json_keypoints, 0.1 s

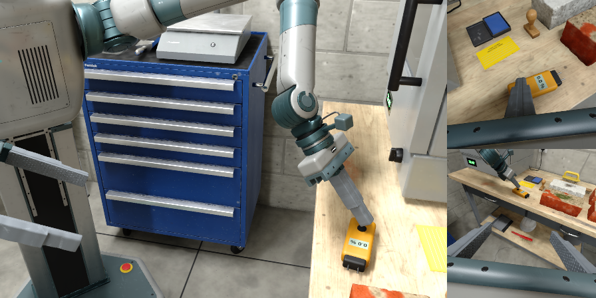R 565 -7 215, 28 80 -53, 93 -35 -5, 128. L 699 492 56, 62 25 -75, 37 -93 0, 0. Camera 1091 -73 615, -72 44 -53, 53 85 -1
{"right": {"points": [532.1, -103.5, 278.5, 496.2, 19.1, 219.0, 634.5, -33.2, 211.8]}, "left": {"points": [624.7, 462.8, 145.6, 702.5, 483.1, 55.9, 695.0, 501.7, 55.9]}}

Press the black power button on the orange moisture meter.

{"right": {"points": [531.9, -103.6, 278.7, 496.1, 19.1, 219.2, 634.4, -33.2, 212.2]}, "left": {"points": [624.5, 462.5, 160.1, 702.1, 482.7, 70.3, 694.6, 501.3, 70.2]}}
